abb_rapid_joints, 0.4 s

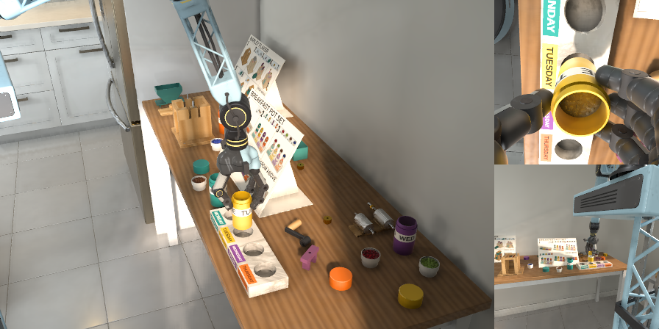R joints 19 63 -1 99 5 17 -19, 673 -221 149, 2 0 -100, 100 -9 2, 52, tips 0 -35 176, 30 27 177, 0 40 179, -30 27 177. Torso joints 875. Base. Camera 144 -1331 969, 39 78 -50, 89 -46 -3
MoveAbsJ [19.5,63.3,-0.8,99.0,4.6,16.9,-19.2], vmax, fine, tool0;
g_MoveTo 51.6;
Set_thumb [0.0,-34.6,175.6];
Set_index [30.3,26.6,176.7];
Set_middle [0.0,40.3,178.9];
Set_ring [-30.3,27.1,176.7];
Set_torso [875.3];
Set_base [0.0,0.0,0.0];

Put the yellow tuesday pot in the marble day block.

MoveAbsJ [19.8,66.4,-0.5,97.4,4.5,14.8,-19.4], vmax, fine, tool0;
g_MoveTo 36.7;
Set_thumb [0.0,-21.0,172.1];
Set_index [30.3,25.5,176.5];
Set_middle [0.0,21.3,174.9];
Set_ring [-30.3,24.4,176.0];
